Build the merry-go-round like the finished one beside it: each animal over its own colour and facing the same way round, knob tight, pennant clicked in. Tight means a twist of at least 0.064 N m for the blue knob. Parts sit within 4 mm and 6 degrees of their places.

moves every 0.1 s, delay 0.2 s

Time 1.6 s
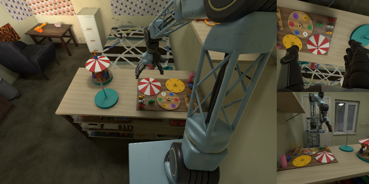C552 R518648408500600500400500491152t500408676i530590678m500590678r470590678e549512318

hold
Ri500503499r500503499
Ri500513494r500513494
Ri500520490r500520490
Ri500528483r500528483
Ri500521485r500521485
Ri500511491r500511491
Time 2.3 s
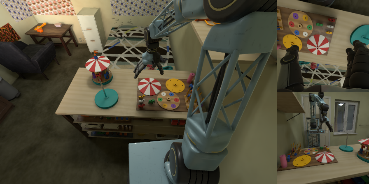C552 R519648408500600500400500491152t500408676i530611668m500590678r470611668e549512318

Ri500505496r500505496
hold
Ri500507494r500507494
R503499499t500504500m500497500
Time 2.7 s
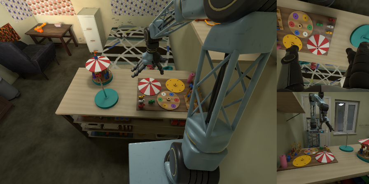C552 R519648408500600500400500491152t500407676i530620661m500590678r470620661e549512318

R507499498500501500500t500507500m500493500
R514504497502505500500t500510500m500490500
R520513496504511500500t500510499m500490499
R524521495506519500500t500510499m500490499
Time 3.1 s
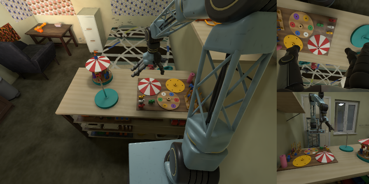C552 R522648407500600501400500494145t500414676i530624657m500583679r470624657e549511316

R526526494509528500500t500508500m500490500
R524525494511531498500t500507500m500490500
R521522494510530497500t500506500m500489500
R518520495509528496500t500507500m500489500
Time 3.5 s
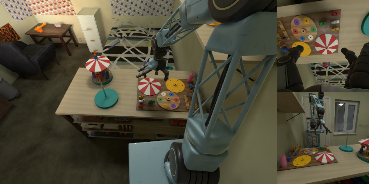C552 R532658405503599512405500530122t500425676i530625657m500570678r470625657e548510314

R517519496508526496500t500507500m500489500
R515518496507523495500t500508499m500489500
R515517497507522494500t500508500m500488500
R515517497506522494500t500509500m500488500
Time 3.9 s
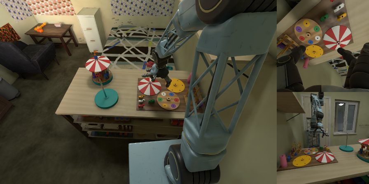C552 R540666404515597520423498564100t500432676i530625657m500556678r470625657e540511315

R514517497505522494500t500509500m500488500
R515517498504522493500t500509500m500488500
R515518498504523492500t500509500m500488500
R517522497504527491500t500509500m500489500
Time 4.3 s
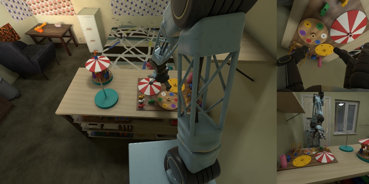C552 R547674402529594520448498586077t500442676i530625657m500542678r470625657e528515321

R519525497504532489500t500510500m500495500
R520528499503533488500t500511500m500496500
R520530499501531488500t500511500
R520531498500524491500t500512500
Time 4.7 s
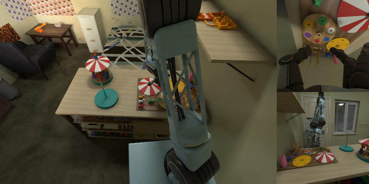C552 R555684401548587507490497599057t500453676i530625657m500533678r470625657e511527333

R519533498500517493500t500502499m500497499
R515531497500509496500t500510498i500498502m500484496r500498502
R509528498t500502500i500500499m500501500r500500499
R505519499t500504500
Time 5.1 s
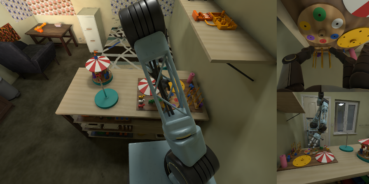C552 R563697400557582493517497598042t500461676i530624657m500527677r470624657e502543347

R502511500t500502501i500502498r500502498
R500505500i500503497r500503497
R499503500i500503497r500503497
Ri500505496r500505496
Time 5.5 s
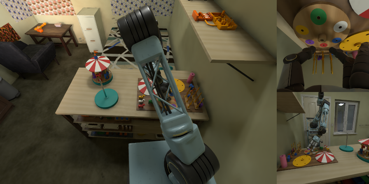C552 R564703400557582493517497599042t500465676i530621660m500531678r470621660e500547351

hold
hold
Re497501499
Re489505498
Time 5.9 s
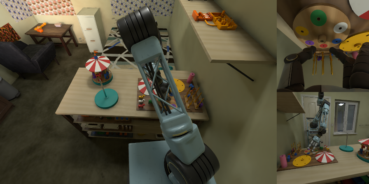C552 R564704400557582493517497599042t500466676i530623659m500532678r470623659e500548351

Ri500502498r500502498e481508496
Re478510495
Re478511495
Re479511495
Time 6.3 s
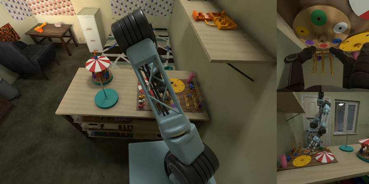C552 R564704400557582493517497599042t500466676i530623658m500532678r470623658e493550349

Re480511495
Re480512495
Re480513495
Re480513495
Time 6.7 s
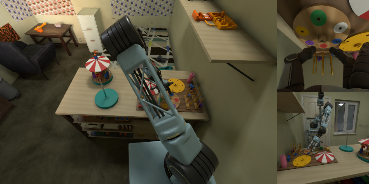C552 R564704400557582493517497599042t500466676i530623659m500532678r470623659e485555347

Re480513495
Re480514495
Re481515495
Re481516495
